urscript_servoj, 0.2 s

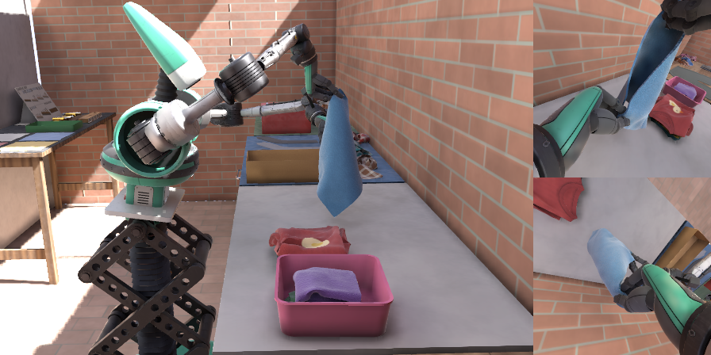R joints 132 14 -90 78 100 -80 -97, 565 46 411, 89 -1 -45, -41 39 -82, 0, tips 18 42 125, 22 54 127, 5 48 126, -13 47 122, -28 49 110. L joints 80 62 -65 94 124 -55 9, 538 143 234, -30 -68 -67, -90 44 -5, 0, tips 16 -42 125, 23 -54 126, 3 -47 126, -12 -47 121, -28 -49 109. Torso joints 222. Base. Camera 348 -1543 600, 0 96 -27, 100 0 -2
servoj([2.2991, 0.2429, -1.5684, 1.3678, 1.7437, -1.3983, -1.6868]) # right
rq_move(255) # right
set_thumb([0.018, 0.042, 0.125]) # right
set_index([0.022, 0.054, 0.127]) # right
set_middle([0.005, 0.048, 0.126]) # right
set_ring([-0.013, 0.047, 0.122]) # right
set_little([-0.028, 0.049, 0.110]) # right
servoj([1.4035, 1.0797, -1.1363, 1.6452, 2.1691, -0.9562, 0.1589]) # left
rq_move(255) # left
set_thumb([0.016, -0.042, 0.125]) # left
set_index([0.023, -0.054, 0.126]) # left
set_middle([0.003, -0.047, 0.126]) # left
set_ring([-0.012, -0.047, 0.121]) # left
set_little([-0.028, -0.049, 0.109]) # left
set_torso([0.222])
set_base([0.000, 0.000, 0.0000])

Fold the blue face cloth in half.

servoj([2.3049, 0.2525, -1.5712, 1.3980, 1.7255, -1.3842, -1.5135]) # right
set_thumb([0.020, 0.081, 0.102]) # right
set_index([0.018, 0.028, 0.114]) # right
set_middle([0.005, 0.037, 0.119]) # right
servoj([1.4199, 1.1180, -1.1361, 1.6876, 2.1311, -0.9571, 0.1744]) # left
set_thumb([0.020, -0.081, 0.104]) # left
set_index([0.019, -0.031, 0.116]) # left
set_middle([0.005, -0.036, 0.119]) # left
set_little([-0.027, -0.049, 0.109]) # left
set_base([0.000, 0.000, -0.0001])
